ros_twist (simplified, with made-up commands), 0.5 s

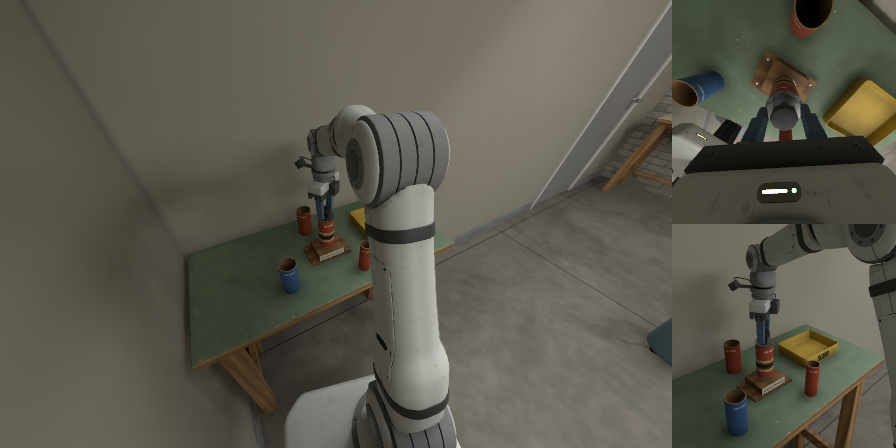R 592 34 187, 0 0 -100, 76 -65 0, 47. Base. Camera 6 131 624, 75 -17 -64, -22 -97 0

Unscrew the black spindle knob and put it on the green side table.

twist: {linear: {x: -0.001, y: 0.000, z: 0.000}, angular: {x: 0.01, y: -0.01, z: -2.10}}
gripper: {position: 0.047}
cmd_vel: {linear: {x: 0.000, y: 0.000}, angular: {z: 0.000}}
